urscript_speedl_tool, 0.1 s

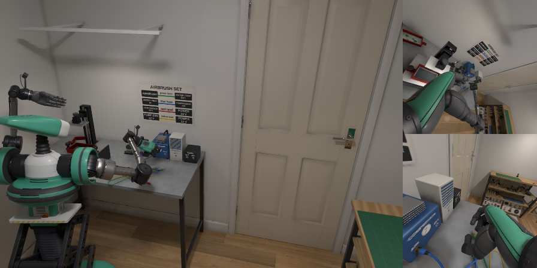R -315 977 1797, 23 88 43, 96 -12 -26, 14, tips 17 26 106, 17 67 108, 7 43 74, -10 40 66, -22 39 59. L -824 548 1649, 96 15 -24, -15 -43 -89, 96, tips 15 12 123, 21 -106 124, 4 -106 125, -13 -107 122, -28 -104 102. Base. Camera 1097, 0 42 91, 100 0 0

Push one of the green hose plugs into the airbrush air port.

speedl(in_tool([0.133, 0.059, 0.139, -0.44, 0.07, 0.16]), a=5) # right
rq_move(218) # right
set_thumb([0.000, 0.000, 0.000]) # right
set_index([0.000, 0.000, 0.000]) # right
set_middle([0.000, 0.000, 0.000]) # right
set_ring([0.000, 0.000, 0.000]) # right
set_little([0.000, 0.000, 0.000]) # right
speedl(in_tool([0.000, 0.000, 0.000, 0.00, 0.00, 0.00]), a=5) # left
rq_move(0) # left
set_thumb([0.000, 0.000, 0.000]) # left
set_index([0.000, 0.000, 0.000]) # left
set_middle([0.000, 0.000, 0.000]) # left
set_ring([0.000, 0.000, 0.000]) # left
set_little([0.000, 0.000, 0.000]) # left
set_base([0.000, 0.000, 0.00])
